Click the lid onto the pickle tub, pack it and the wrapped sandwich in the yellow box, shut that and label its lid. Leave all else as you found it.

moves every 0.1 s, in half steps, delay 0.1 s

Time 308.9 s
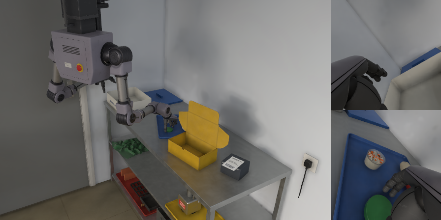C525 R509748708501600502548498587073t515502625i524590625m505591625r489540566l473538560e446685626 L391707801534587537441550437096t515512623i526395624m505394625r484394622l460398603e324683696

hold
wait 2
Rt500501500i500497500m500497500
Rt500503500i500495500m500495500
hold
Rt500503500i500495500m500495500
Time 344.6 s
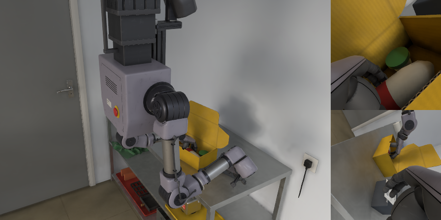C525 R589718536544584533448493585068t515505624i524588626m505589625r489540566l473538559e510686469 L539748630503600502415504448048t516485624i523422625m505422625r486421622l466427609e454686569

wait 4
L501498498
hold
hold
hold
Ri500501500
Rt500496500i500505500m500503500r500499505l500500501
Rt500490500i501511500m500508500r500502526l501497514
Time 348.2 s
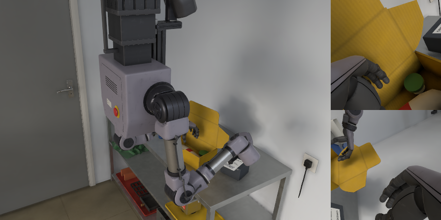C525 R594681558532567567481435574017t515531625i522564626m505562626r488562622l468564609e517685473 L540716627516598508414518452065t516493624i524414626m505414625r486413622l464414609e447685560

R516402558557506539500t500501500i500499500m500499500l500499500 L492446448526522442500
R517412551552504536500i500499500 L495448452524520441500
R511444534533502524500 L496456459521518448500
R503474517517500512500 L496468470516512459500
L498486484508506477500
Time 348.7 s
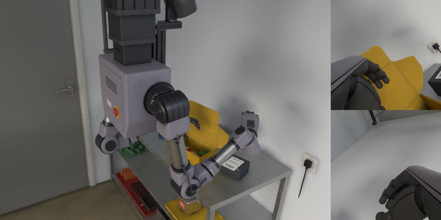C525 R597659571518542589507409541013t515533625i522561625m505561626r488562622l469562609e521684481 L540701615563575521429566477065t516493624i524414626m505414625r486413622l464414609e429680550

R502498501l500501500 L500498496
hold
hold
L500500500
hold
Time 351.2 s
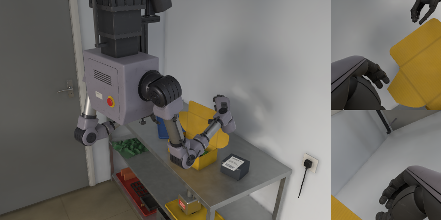C525 R572667632495540591498409540013t515533625i522561625m505561626r488562622l469563609e520682523 L498700654560570538440571463065t516493624i524414626m505414625r486413622l464414609e405680564

R469514471507500499500
R462514463511500500500t500498500
R456520461513500501500
R455528463514498502500t499494501
R459536464517498501500t499491502
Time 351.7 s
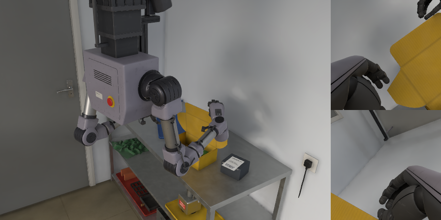C525 R563670624496532595498405532006t515540623i522561625m505561626r488562622l469563609e514684514 L498700654560570537440571463065t516493624i524414626m505414625r486413622l464414609e405680564

R462544468517500501500t500487503
R465550471516500503500t499486503
R469550475514498502500t500488502
R479554479513498499500
R486556487511500500500
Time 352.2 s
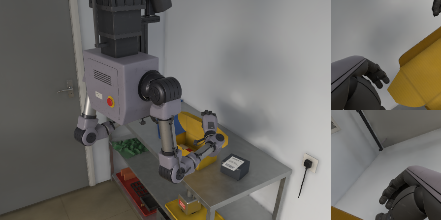C525 R554681616495519598499402519017t515529625i522561625m505561626r488562622l469563609e509685503 L498700654560570537440571463065t516493624i524414626m505414625r486413622l464414609e405680564

R495560496506500501500
R503558503t499499500
R512556512502498501500t499500500
R519552517t499501500
R522538519500500500500t500501500
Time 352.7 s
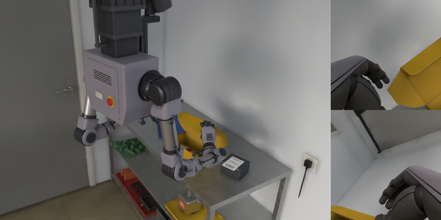C525 R555698617495514599499401514016t515530625i522561625m505561626r488562622l469563609e514685509 L498700654560570538440571463065t516493624i524414626m505414625r486413622l464414609e405680564

R520524518
R513514510t500499500
Rt499498500
hold
hold
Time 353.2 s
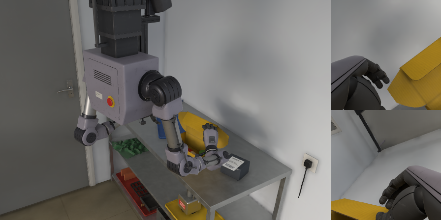C525 R558701619495514599499401514013t515533624i522561625m505561626r488562622l469563609e518684513 L498700654560570538440571463065t516493624i524414626m505414625r486413622l464414609e405680564

hold
hold
R500502500t499497501
hold
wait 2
R472490474t499493501i500504501m500504500r500504500l499503500 L513488550502508496500t499499500i500501500m500501500r500501500
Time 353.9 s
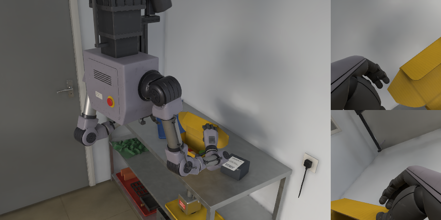C525 R558701619495514599499401514013t515533624i522561625m505561626r488562622l469563609e518684513 L498700654560570538440571463065t516493624i524414626m505414625r486413622l464414609e405680564

R444478449t499488500i501507500m500507499r499507500l499507500 L527476597503518493500
R434460437499500497500t500484500i501510500m500510500r499509500l498508500 L529470620505520494500
R452442435498498495500i501511500m500511500r499510500l498510500 L538476611503518493500
R510440430494492489500t501492499i501511500m500511500r499511500l498510500 L567492591503516493500
R566448431492490483500t500493500i501511500m500511500r499511500l498509500 L593510572502512495500
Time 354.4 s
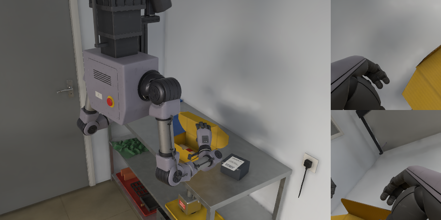C525 R546691604494517598496401517041t515517625i523574626m505573625r487573622l466574610e508684491 L507694679569566529440575474063t515493624i524414626m505414625r486414622l464414609e403682605

R592478427497494492500t500492500i501510500m500511500r499511500l498510500 L614522553502510496500
R587516427501500507500 L608526537501508498500
R593536445495518515500 L565520520
R604536474486536516500l500501500 L523508504
R606532499479544513500 L499504497502500501500
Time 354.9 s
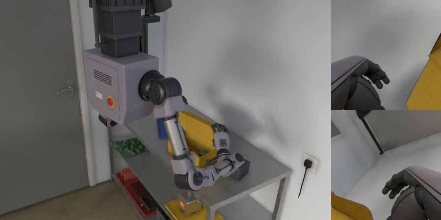C525 R572691588499523597498403523062t515508624i524585626m505586625r486586622l464586610e526676479 L530699690573563525440577480063t515493624i524414626m505414625r486414622l464414609e425682615

R608524522475548506500
R597518557477548503500 L502500501
R577518583482546501500
R543512585491534500500
R518508572496524500500
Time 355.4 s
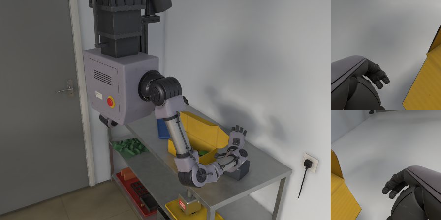C525 R596697598532540586514408537062t515508624i524585626m505586625r486586622l464586610e528679489 L530699690573563526440578480063t515493624i524414626m505414625r486414622l464414609e425682615

R505504542
R500502515
hold
hold
R479502513 L506502481
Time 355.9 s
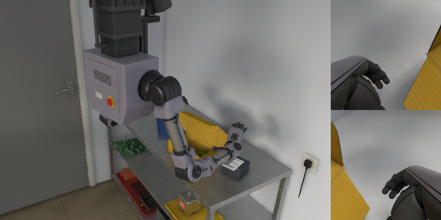C525 R599698607541541581518409537062t515508624i524585626m505586625r486586622l464586610e525681499 L530699690573563525440577480063t515493624i524414626m505414625r486414622l464414609e425682615

R461504520 L510504458497498501500
R448504509 L499504445
R442504494 L485504441
R434502490499500502500 L480504436t504499500
R437502489t505501500 L481504439498500499500t505498501
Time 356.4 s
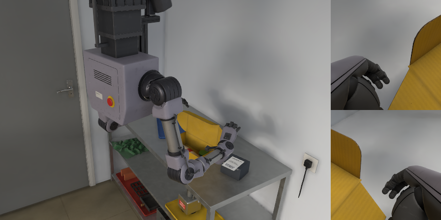C525 R589699609541542581518409538063t511507624i524585626m505586625r486586622l464586610e516683499 L529699680573564526440577479064t511494624i524414626m505414625r486414622l464414609e424684605

R449502492506498511500 L485504450490500498500t505498500
R468502494511494525500t503500500 L491502465478500495500t504498500
R487500499514488541500 L497500483463500490500
R500500500519484557500 L498502495450500489500
R505502502518484563500 L502502501446502493500
